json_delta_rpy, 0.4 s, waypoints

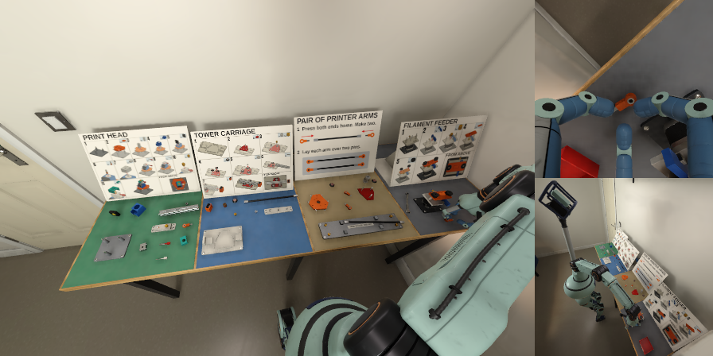R 285 -610 23, 1 0 -100, 95 32 1, 25, tips 0 -20 133, 18 10 133, -18 11 133. Base. Head -8 50. Camera 47 199 696, 64 -9 -77, -14 -99 0

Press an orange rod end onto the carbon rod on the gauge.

{"arm": {"position": {"x": 2.3, "y": 9.6, "z": -23.3}, "grip": 0.18, "thumb": {"thumb_x": 0.0, "thumb_y": 0.1, "thumb_z": -0.1}, "index": {"index_x": 0.1, "index_y": 0.0, "index_z": -0.1}, "middle": {"middle_x": -0.3, "middle_y": 0.1, "middle_z": 0.1}}, "base": {"forward": 0.0, "left": 0.1, "turn_left": 0.0}, "head": {"pan": 0.2, "tilt": 0.0}}
